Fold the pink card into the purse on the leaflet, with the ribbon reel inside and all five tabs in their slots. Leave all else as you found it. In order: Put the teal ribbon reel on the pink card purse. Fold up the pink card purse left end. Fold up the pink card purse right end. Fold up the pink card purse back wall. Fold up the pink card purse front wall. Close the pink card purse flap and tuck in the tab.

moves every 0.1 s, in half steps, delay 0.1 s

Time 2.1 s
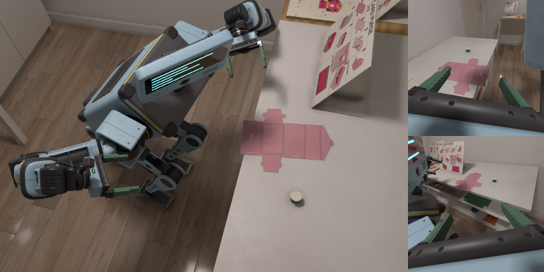C556 R429762394584545532539492408110e334786412 L518773496514535408404529496110e540807595

hold
R500496500 L500496500
R497488501e499496493 L499488502e500492496
R497476501e498488487 L497476501e496482495
R497466501e496476487 L497464501e492472498
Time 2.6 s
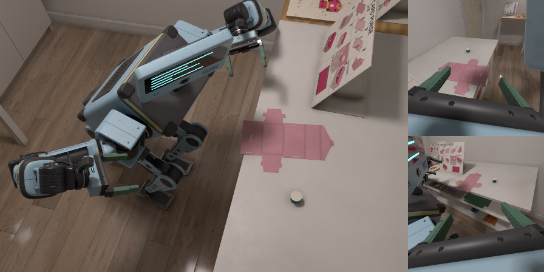C556 R429760394584545532539492408110e334785411 L518771497514536408404529496110e540807595

R497458501e496468487 L497456501e492464498
R499450502e498462487 L497450501e494458495
R500454500498500499500e497462489 L500454500500500500500e493462496
R500458500e495462493 L500458500e491464500
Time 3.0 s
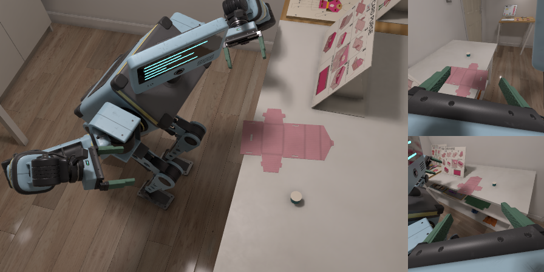C556 R428750395584545532539492408110e334778408 L517761497514535408404529496110e538799594

R500460500e495460493 L500458500e490462502
R500458500e495460493 L500458500e489462503
R500458500e494458495 L500460500e489462503
R500458500e496458495 L500460500e489462503
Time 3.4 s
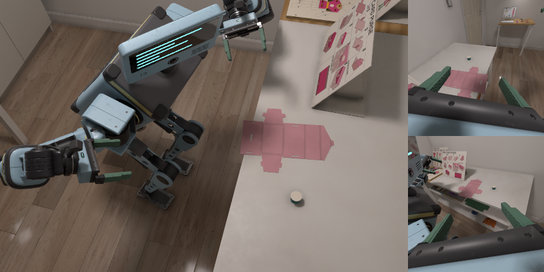C556 R428741395584544532539491408110e333769406 L517752497514535408404529496110e536790594

R501462498e496460495 L500462500e491464504
R501462498e497462494 L500460500e493464501
R500462500e496462495 L500462500e492466503
R500462500e496460495 L500462500e492466503
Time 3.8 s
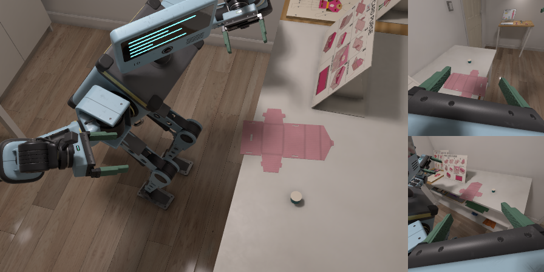C556 R428732394584544532539491408110e332760405 L517743497514535408404529496110e534782594

R503460499e498458495 L502458501e493462501
R503460499e498460495 L503460499e493462501
R502460501e498460495 L501462498e493464501
R500456500e498458495 L501458498e494460499
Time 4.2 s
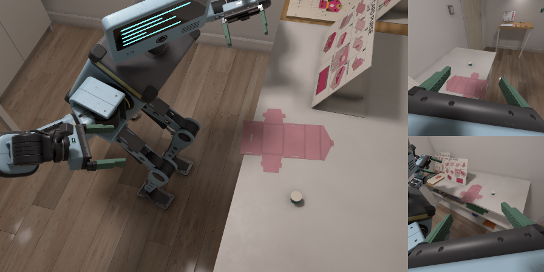C556 R429723394584545532539491408110e331751404 L518734497514535408404529496110e533773594

R501456498e500458496 L502456501e494460499
R503460499502500501500e501460494 L502460501e496464500
R503468499e500466496 L501468498e496470500
R501476498e496470500 L501478498e494476503
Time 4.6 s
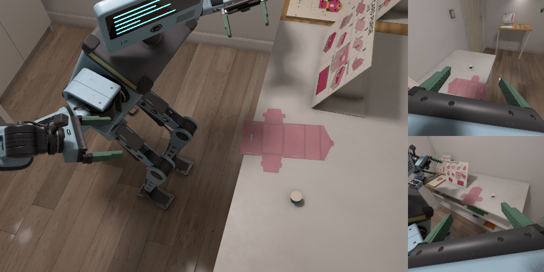C556 R429714394583545532539492408110e331742402 L518725497514535408404529496110e531765594

R501488498 L503488499
hold
L500500500
R500498500
